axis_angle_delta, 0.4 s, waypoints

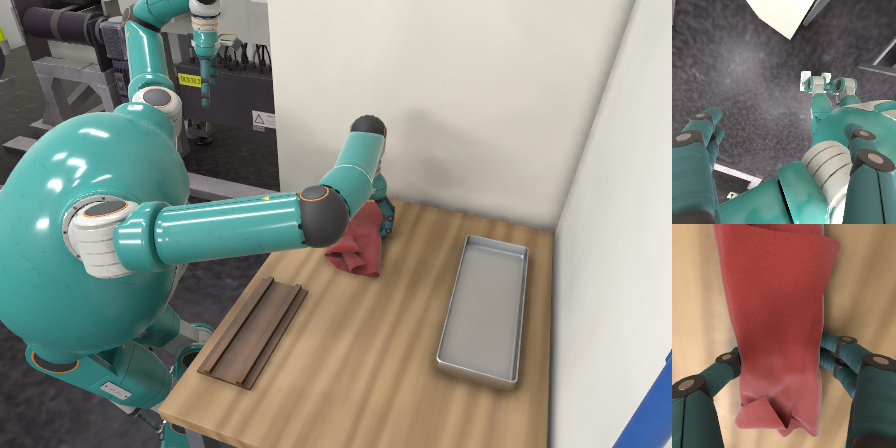R 535 -11 896, 1 0 -100, 96 -28 1, 73, tips 0 -47 145, 12 43 146, -12 44 146. L 197 328 1099, -11 -1 -99, 0 -100 1, 126, tips 0 75 145, 12 -74 147, -12 -74 147. Base. Camera 340 -891 1583, 12 79 -60, 99 -14 1

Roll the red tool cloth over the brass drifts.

right position: -0.1 0.0 -0.1; rotation: -0.22 0.93 0.30 0.3; gripper: 5.8; thumb: 0.0 2.8 -0.4; index: 0.0 -2.2 -0.3; middle: 0.0 -2.2 -0.3
left position: 0.1 0.0 0.0
base: 0.0 0.0 0.0
